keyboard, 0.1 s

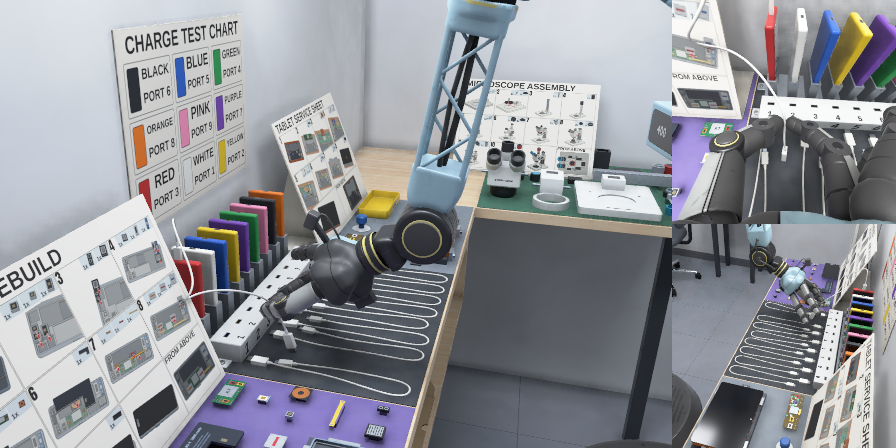R -90 484 907, -79 56 24, 28 -1 96, 0, tips 0 -12 175, 30 125 157, 0 12 178, -30 124 158. Base. Camera 574, 0 36 93, 100 -1 0

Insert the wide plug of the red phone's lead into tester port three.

> a5 f1 w2
